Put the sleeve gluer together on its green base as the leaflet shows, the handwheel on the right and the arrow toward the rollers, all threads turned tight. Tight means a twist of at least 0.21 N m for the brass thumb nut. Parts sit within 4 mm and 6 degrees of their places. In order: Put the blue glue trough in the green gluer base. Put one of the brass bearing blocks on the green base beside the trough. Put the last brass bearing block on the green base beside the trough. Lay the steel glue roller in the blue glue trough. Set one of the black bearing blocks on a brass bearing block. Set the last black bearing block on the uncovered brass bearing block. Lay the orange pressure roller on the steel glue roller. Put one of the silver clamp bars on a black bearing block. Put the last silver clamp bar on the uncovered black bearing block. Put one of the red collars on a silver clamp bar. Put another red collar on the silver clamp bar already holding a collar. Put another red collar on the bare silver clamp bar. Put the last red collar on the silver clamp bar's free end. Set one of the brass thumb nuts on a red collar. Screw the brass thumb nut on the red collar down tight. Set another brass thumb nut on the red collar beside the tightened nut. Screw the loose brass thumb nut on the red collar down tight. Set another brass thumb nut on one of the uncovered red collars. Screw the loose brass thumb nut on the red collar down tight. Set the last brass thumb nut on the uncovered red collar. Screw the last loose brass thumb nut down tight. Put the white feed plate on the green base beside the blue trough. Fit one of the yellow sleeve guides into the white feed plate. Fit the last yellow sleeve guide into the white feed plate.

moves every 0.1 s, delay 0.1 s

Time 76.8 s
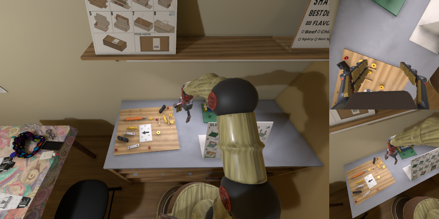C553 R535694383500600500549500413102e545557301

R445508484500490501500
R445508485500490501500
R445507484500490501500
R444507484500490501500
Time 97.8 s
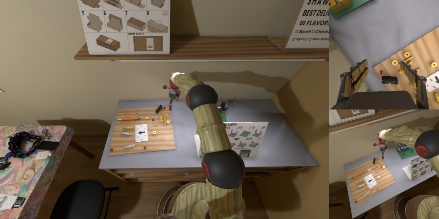C553 R518701418500600499456499410102e536581324

R453519511501504500500
R458517510501504501500
R464515509501503501500
R472511507501503501500
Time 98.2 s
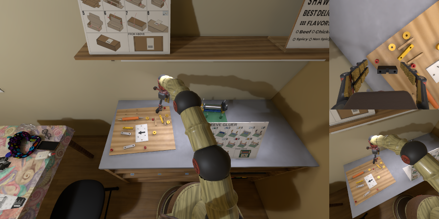C553 R500710422501600499450500413102e526594329

R477508505501502501500
R485505503501502501500
R490503502
R495501500
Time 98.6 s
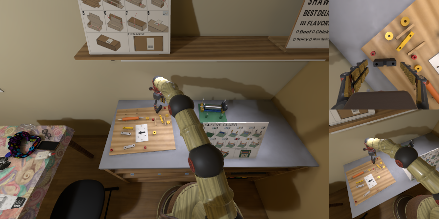C553 R491714425500600500448500415102e520602331

hold
hold
hold
hold
hold
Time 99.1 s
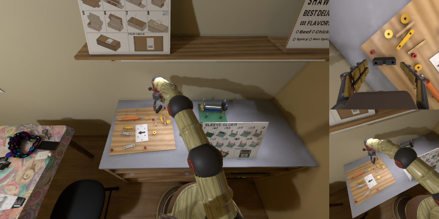C553 R490715425500600500448500415102e520603331

R503497499
hold
R503497499
hold
hold
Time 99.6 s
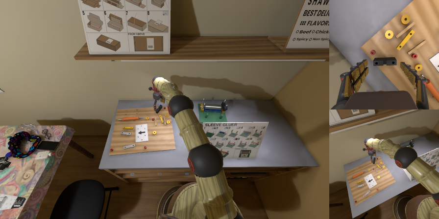C553 R490714426500600500448500415102e520603331

hold
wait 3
R500504497
R500511496
R500514495
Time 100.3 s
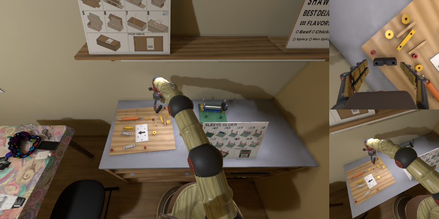C553 R490716425500600500448500415102e520603332

R500512496
R500509497
R501507498
hold
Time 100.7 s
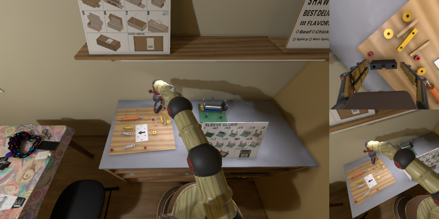C553 R490721424500600500448500415102e519606332

R501499498
hold
R501498498500500500460
R501498499500500500460
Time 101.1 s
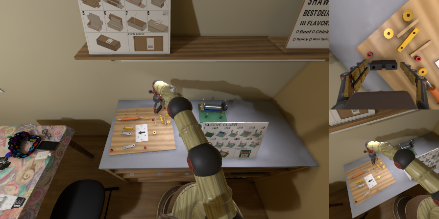C553 R490722424500600500448500415102e519607332

R501498499500500500460
hold
R501498498500500500460
R501498498500500500460
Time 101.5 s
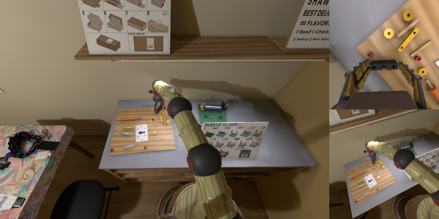C553 R490722425500600500448500415087e519607332

R501498498500500500460
R501498498500500500490
R501498498500500500490
R501498498500500500490
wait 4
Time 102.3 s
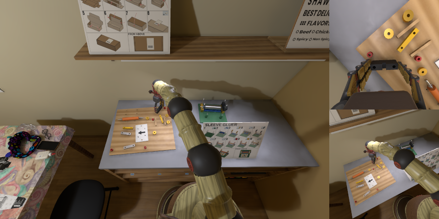C553 R490722425500600500448500415084e519607332

R501487498
R501474498
R501462499
R503459497
R509462498500499500500
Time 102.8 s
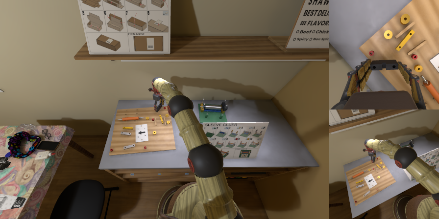C553 R490714424500600500448500415084e520602331

R516468499500498500500
R527476499499496500500
R536481500500495499500
R546483500500494499500
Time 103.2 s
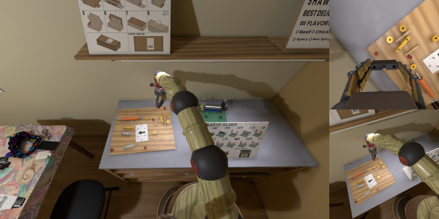C553 R496702425500600500450500413084e524593329

R551482500500494499500
R554481500500493499500
R554482500501493499500
R554483500501493498500
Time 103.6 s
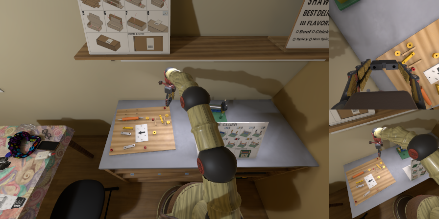C553 R515695425501600500458501409084e533586327

R555484500500493498500
R555485501500493499500
R555487501500493499500
R556489500501493499500
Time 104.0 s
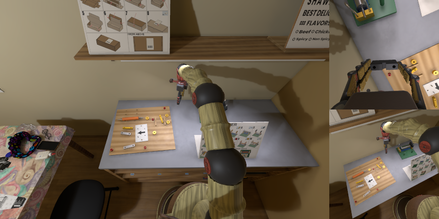C553 R537689426502600501468502405084e544581326

R556491500501493498500
R556493500500493498500
R555495501500493498500
R553497501500493499500
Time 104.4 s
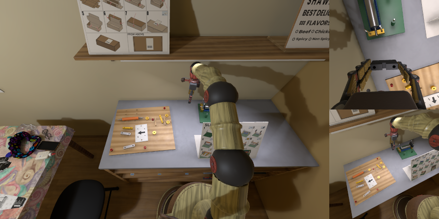C553 R559686427503600502478503403084e554580325

R550497501501494499500
R544497500501494499500
R537498499501495499500
R530498499500496499500
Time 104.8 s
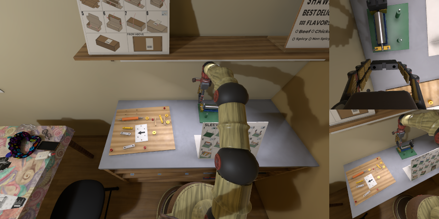C553 R579686427504600503487503401084e563581325

R525498499500497499500
R518498499500498499500
R512498499
R507498498
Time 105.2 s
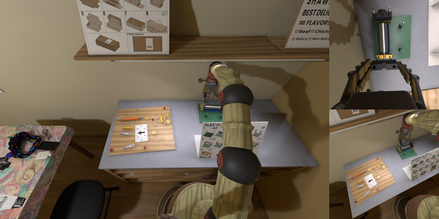C553 R589686428504600503492503400084e568583326

hold
R501498498
hold
hold
hold
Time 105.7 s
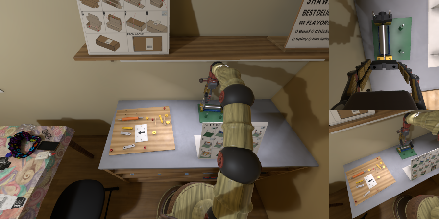C553 R591686428505600503492503400084e568583326

hold
R500498498
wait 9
R497503500
R493507501
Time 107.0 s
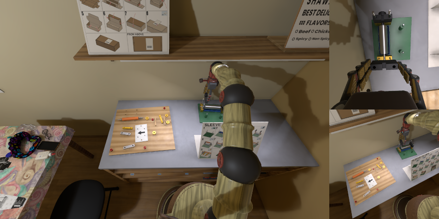C553 R591686428505600503492503400084e568583326

R494509500
R498506500
R501505498
R501506498
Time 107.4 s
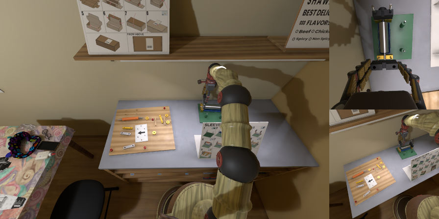C553 R589690428505600503492503400084e568585327

R501506498
R500506498
hold
hold
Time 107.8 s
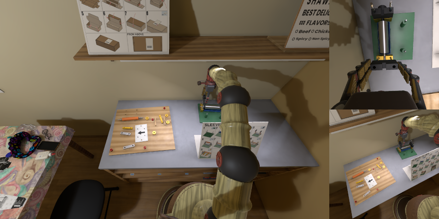C553 R589693428505600503492503400084e568586328

hold
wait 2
R500501498
R499505497
R500509497499500501500
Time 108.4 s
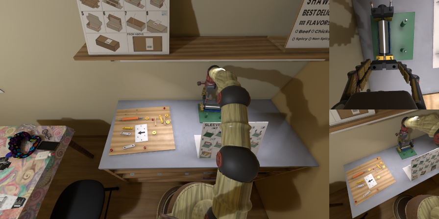C553 R589694428505600503492503400084e567586328

R500511498498500502500
R501514499497500503500
R501516499497500504500
R501518499
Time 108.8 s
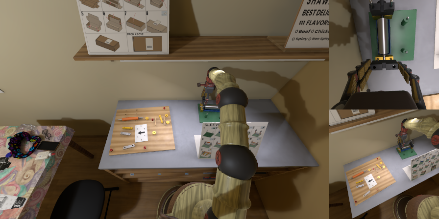C553 R589699428502600500492500400084e568590330

R500520499
R500521498
R500520498
R500516498
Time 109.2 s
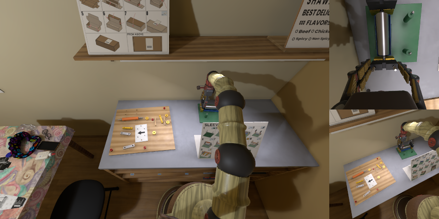C553 R589708428501600499492499400084e569596332

R500510498
R500503498
hold
hold
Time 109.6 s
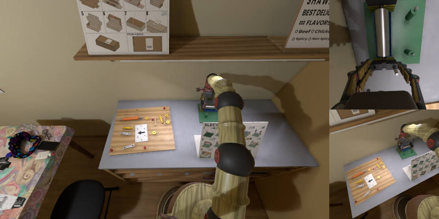C553 R589712428501600500492500400084e570599333

R500500498500501500510
hold
hold
hold
R500499499500500500500
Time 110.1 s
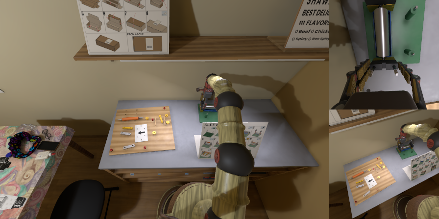C553 R589712428501600499491499400089e570599333

hold
hold
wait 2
R501486498
R501473498
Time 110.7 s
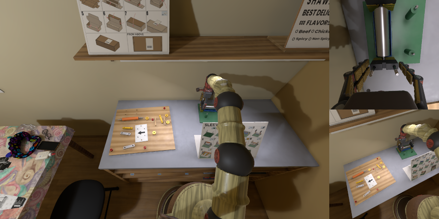C553 R589712428501600499491499400094e570599333

R501460498
R500458497
R498460496
R495466495500500500460
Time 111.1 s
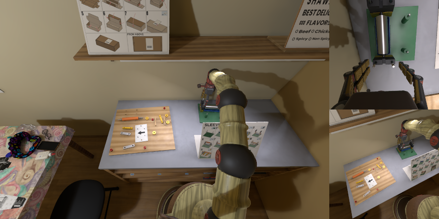C553 R589700428501600500491500400094e569592330

R488477488499499500460
R481486481499499500460
R472494473500499500500
R464497467500499500460
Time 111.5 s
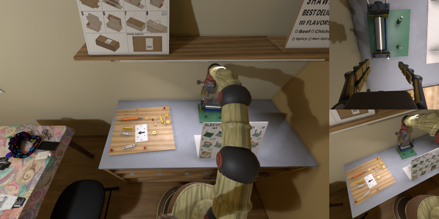C553 R584690424501600499492499400089e566583326

R459498462500498501465
R457498460
R456499461500498501500
R455500462
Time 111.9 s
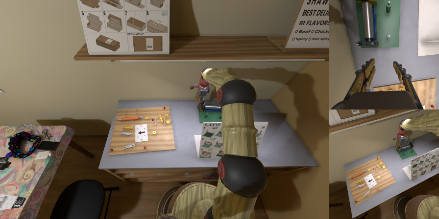C553 R568690411501600500494500400055e559570316

R453501466499498500500
R450502471
R447503477499498501500
R445505482
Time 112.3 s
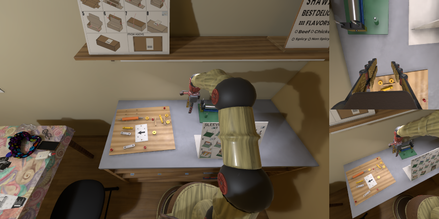C553 R549690398501600500497500400046e549562309

R444506488500498501500
R444507493
R444509497500498501500
R443509501
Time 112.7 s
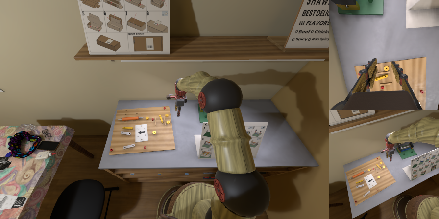C553 R526693393501600500499500400046e539562307

R443509503500498501500
R443509503
R444509502500498501500
R443509502
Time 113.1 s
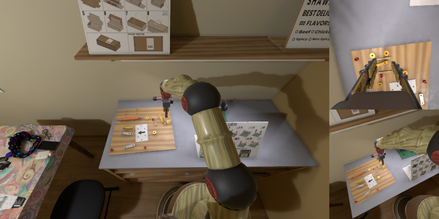C553 R503698394501600499501499400046e528568310

R443508502501498501500
R443509503501498501500
R444508503
R444509502500499501500
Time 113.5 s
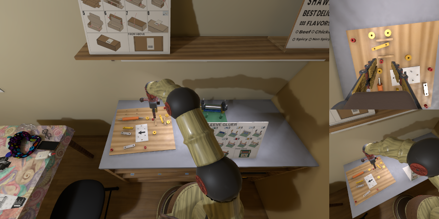C553 R480702395501600500504500400046e516576313

R444509503501498501500
R444509502501498501500
R446508502
R448507502500498501500
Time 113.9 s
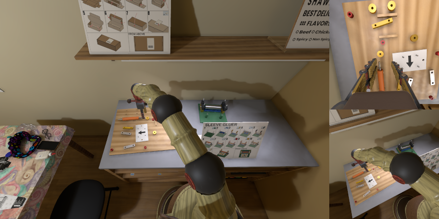C553 R457707397501600500506500400046e503587315

R455507502
R461506501
R469504500501499502500
R475502500
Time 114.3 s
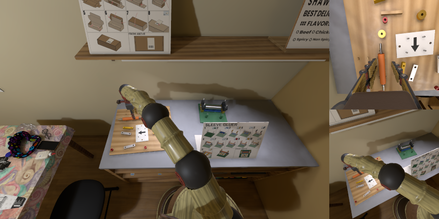C553 R438711398501600499508499400046e493601317

R483501500
R489501499
R495499499
hold
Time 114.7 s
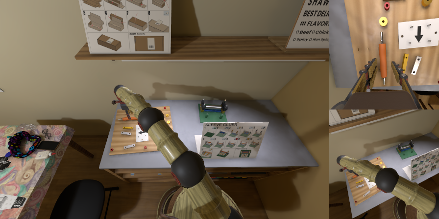C553 R429712399500600500509500400046e489607318

hold
hold
hold
hold
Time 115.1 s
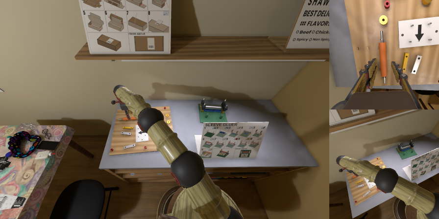C553 R429712399500600500509500400046e489608318

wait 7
R502507499
R503517500
R503525500
R502523500
